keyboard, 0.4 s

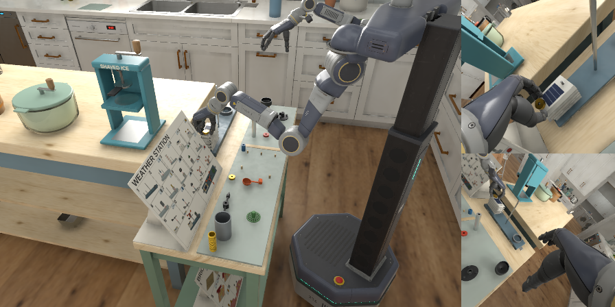R 198 587 1578, -17 98 -3, -97 -17 -19, 96, tips 15 -12 123, 21 106 124, 4 106 125, -13 107 122, -28 104 102. L -121 788 1195, 1 100 0, 88 -1 -47, 32, tips 16 -24 124, 23 -70 125, 7 -72 125, -10 -40 62, -22 -40 56. Base. Camera 1705, -1 61 80, 100 2 0

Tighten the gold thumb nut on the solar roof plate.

L> w1 q46 x1 thumb 0 -2 0 index 1 1 0 middle -1 2 0 ring 0 0 3 little 1 1 4
